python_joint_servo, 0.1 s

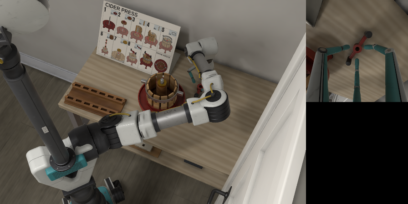R joints 57 115 -73 103 101 -71 124, 241 -737 54, 0 0 -100, -72 -70 0, 54, tips 0 -34 200, 28 17 199, -29 17 200. Torso joints 340. Base. Camera -562 -95 1595, 45 -21 -87, -43 -90 -1
arm.servo_j([0.990, 2.015, -1.274, 1.798, 1.758, -1.240, 2.166])
arm.gripper.move(0.054)
arm.move_thumb(0.000, -0.034, 0.200)
arm.move_index(0.028, 0.017, 0.199)
arm.move_middle(-0.029, 0.017, 0.200)
torso.move(0.340)
base.move(0.000, 0.000, 0.000)

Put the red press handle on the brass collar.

arm.servo_j([0.972, 1.990, -1.318, 1.783, 1.749, -1.190, 2.215])
arm.move_middle(-0.029, 0.017, 0.199)
